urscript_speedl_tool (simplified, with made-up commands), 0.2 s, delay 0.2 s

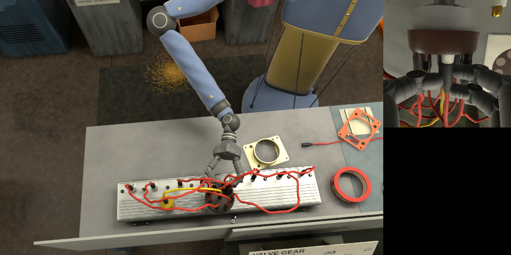R 84 1155 278, -16 2 -99, 99 -4 -16, 8, tips 0 -17 157, 15 15 160, -15 13 159. Base. Camera 1350, -3 91 41, 100 3 0

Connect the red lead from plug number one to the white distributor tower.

speedl(in_tool([-0.014, -0.004, -0.001, 0.00, 0.00, 0.00]), a=5)
rq_move(228)
set_thumb([0.000, -0.103, 0.048])
set_index([0.000, 0.096, 0.035])
set_middle([0.000, 0.095, 0.035])
set_base([0.000, 0.000, 0.00])
